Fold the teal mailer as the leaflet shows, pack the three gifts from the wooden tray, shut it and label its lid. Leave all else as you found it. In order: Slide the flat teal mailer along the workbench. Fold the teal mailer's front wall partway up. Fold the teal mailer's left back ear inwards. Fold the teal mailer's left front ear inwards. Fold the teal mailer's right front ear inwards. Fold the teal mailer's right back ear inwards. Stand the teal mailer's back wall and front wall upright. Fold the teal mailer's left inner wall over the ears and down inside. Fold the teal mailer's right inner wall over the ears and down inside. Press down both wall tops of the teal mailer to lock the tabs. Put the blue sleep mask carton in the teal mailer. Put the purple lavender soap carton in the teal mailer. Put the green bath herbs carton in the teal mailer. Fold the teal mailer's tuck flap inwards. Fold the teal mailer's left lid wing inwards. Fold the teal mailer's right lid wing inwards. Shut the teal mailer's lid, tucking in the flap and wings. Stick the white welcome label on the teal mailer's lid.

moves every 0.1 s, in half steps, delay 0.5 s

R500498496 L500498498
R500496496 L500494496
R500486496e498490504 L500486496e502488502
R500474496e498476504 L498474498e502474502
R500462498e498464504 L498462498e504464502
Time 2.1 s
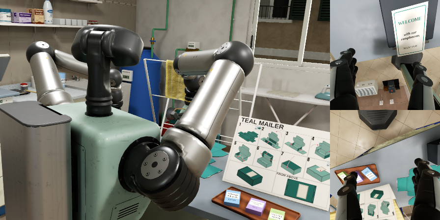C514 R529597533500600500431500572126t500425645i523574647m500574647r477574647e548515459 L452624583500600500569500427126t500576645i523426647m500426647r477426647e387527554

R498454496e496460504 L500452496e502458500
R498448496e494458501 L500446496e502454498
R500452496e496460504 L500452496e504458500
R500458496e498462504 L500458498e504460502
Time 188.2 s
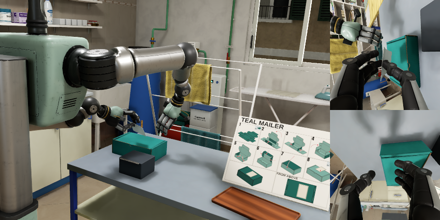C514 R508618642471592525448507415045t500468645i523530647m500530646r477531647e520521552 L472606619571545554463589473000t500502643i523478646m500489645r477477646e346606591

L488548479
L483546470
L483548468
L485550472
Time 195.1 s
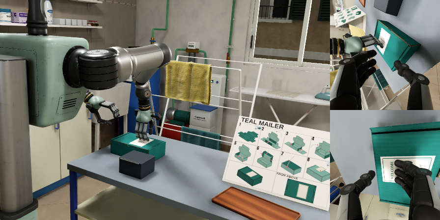C514 R483629647510598518453521414044t500468645i523530647m500530646r477530646e497522571 L440611647579560485442580512040t500530645i523471647m500472646r477472647e319574618

R499516494
R498508496
hold
hold
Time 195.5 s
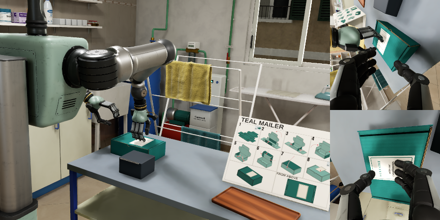C514 R479629639511598518453521414044t500468645i523530647m500530646r477530646e501520568 L440611647579560485441580511040t500530645i523471647m500472646r477472647e320574618

Rr500502501
Ri500502501m500502501
hold
Ri500503501r500503501 L502498496
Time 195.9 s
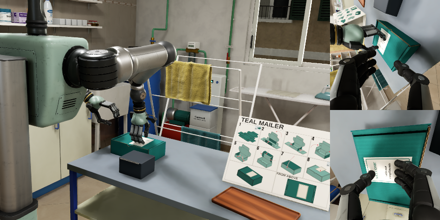C514 R479631638510598518453521414044t500468645i523529646m500529646r477529646e501521568 L440611647579560485441580511040t500530645i523471647m500472646r477472647e320574618

Rm500503501
Rr500503501
hold
Ri500503500r500504501
Rt500498500i500505500m500505501r500505501 Lt500502500i500498500m500498500r500498500
R498500496t500495500i500509500m500509501r500510501 Lt500506500i500495500m500494500r500495500
R498496496t500492500i500513500m500514500r500515500 Lt500509500i500491500m500491500r500491500
R500488496t500489500i500515500m500518500r500519500 Lt500511500i500489500m500489500r500489500
R505476494502500502500t500488500i500510500m500520499r500520499 Lt500512500i500488500m500488500r500488500
R522462484503502506500i500504500m500508499r500508499 Lt500511500i500490500m500490500r500490500
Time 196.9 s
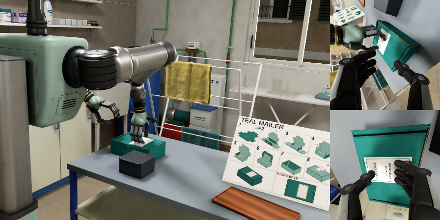C514 R479631638510598518453521414044t500468645i523530647m500530647r477530646e501521568 L440611647579560485441580511040t500530645i523471647m500472646r477472647e320574618

R543452470507502511500m500500499r500499500
R567446455510500517500m500495500r500495500 Lt500504500i500497500
R582446444512500523500r500495500
R587448441513500526500e593484383
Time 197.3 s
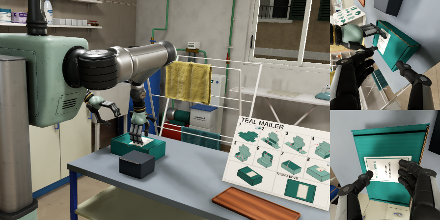C514 R479629638510598518453521414066t500460645i523544647m500544647r477545647e502520567 L440611647579560485441580511058t500538645i523462647m500463646r477463647e320574618

R582450444514498524500e574488385
R565458455510498519500
R544472468506500515500
R520486486 L498500500
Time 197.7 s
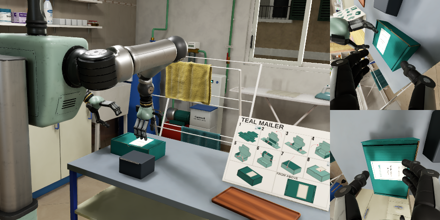C514 R489619631501597524450521416076t500453645i523546647m500547646r477548647e520514550 L440611647579560485441580511074t500546645i523455647m500455646r477455647e320574618

hold
R498498500
hold
hold
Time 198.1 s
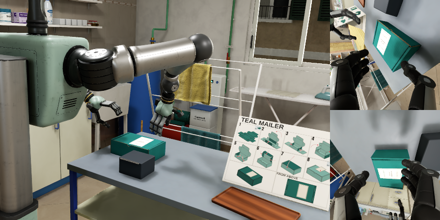C514 R505609621485593532447520417075t500453645i523546647m500546647r477546646e533513528 L441611647578560485441580511074t500547645i523455647m500455646r477455647e320574618

hold
R500498496
R502498496 L498498498
hold
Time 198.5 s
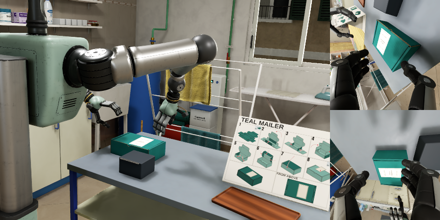C514 R507608620484593533447520418075t500453645i523546647m500546647r477546646e533513527 L441611647578560485441580511074t500547645i523455647m500455646r477455647e320574618

hold
hold
hold
hold
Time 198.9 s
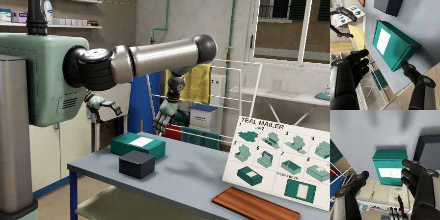C514 R507608620484593533447520418075t500453645i523546647m500546647r477546646e534513527 L441611647578560485441580511074t500547645i523455647m500455646r477455647e320574618

L498498498
hold
hold
hold
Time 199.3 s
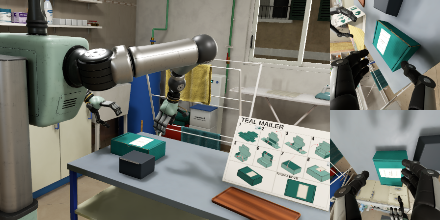C514 R507608620484593533447520418075t500453645i523546647m500546647r477546646e534513527 L441611647578560485441580511074t500547645i523455647m500455646r477455647e320574618

hold
hold
hold
hold
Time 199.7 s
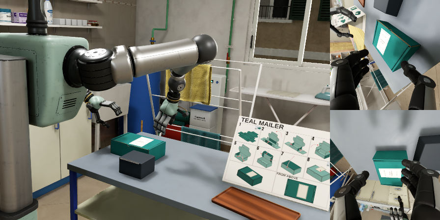C514 R507608620484593533447520418075t500453645i523546647m500546647r477546646e534513527 L440611647578560485441580511074t500547645i523455647m500455646r477455647e320574618

done
